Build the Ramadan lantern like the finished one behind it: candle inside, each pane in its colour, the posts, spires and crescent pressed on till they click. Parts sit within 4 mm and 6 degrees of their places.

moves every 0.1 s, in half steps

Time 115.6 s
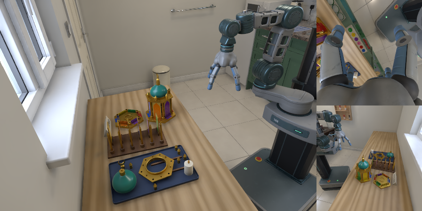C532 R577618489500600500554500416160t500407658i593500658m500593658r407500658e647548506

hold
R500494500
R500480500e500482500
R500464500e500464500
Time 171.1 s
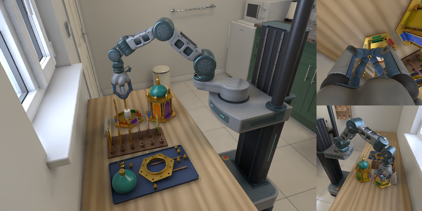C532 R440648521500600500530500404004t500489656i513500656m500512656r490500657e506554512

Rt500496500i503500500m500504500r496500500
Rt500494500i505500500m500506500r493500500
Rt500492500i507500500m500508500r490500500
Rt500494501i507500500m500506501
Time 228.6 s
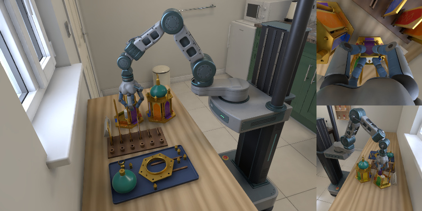C532 R456649494500600500400500499033t500474657i526500657m500526657r474500657e514542492

R500478500
R500454498
R504448488500494500500
R508456476500484500500
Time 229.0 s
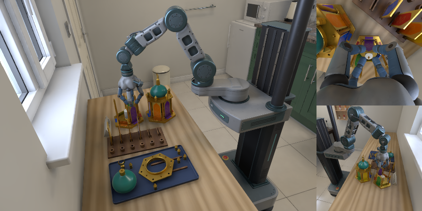C532 R456641492500600500400500495033t500474657i526500657m500526657r474500657e518540491

R511472466500472500500
R511486462500466500500
R511494464500464498500
R511498464500464498500
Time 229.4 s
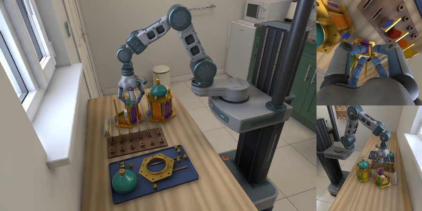C532 R459638484500600500404500471033t500474657i526500657m500526657r474500657e522538488

R511498466500464500500
R509498466500464500500
R509496468500464500500
R509498468500464500500
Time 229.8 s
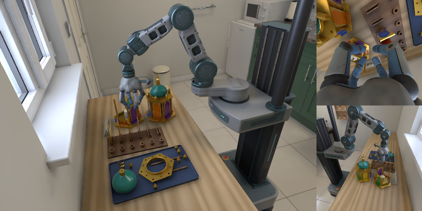C532 R461637477500600500416500446033t500474657i526500657m500526657r474500657e523537486

R511498468500464500500
R511498466500464500500
R511498464500464500500
R511500462500464500500
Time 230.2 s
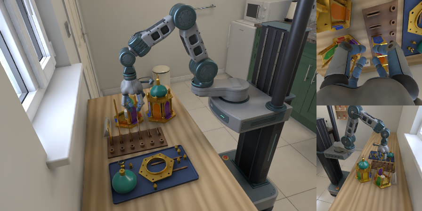C532 R463637470500600500433500426033t500474657i526500657m500526657r474500657e525537483

R513508458500466500500
R515516454500472500500
R511524464500482500500
R504526480
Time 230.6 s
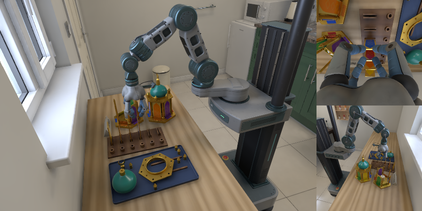C532 R466641462500600501447500415033t500474657i526500657m500526657r474500657e525537480

R500522494
R502514500
R502506500
R500502500
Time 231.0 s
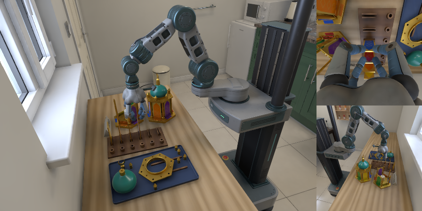C532 R466643461500600500447500415033t500474657i526500657m500526657r474500657e523538479

hold
hold
hold
hold
R500514500
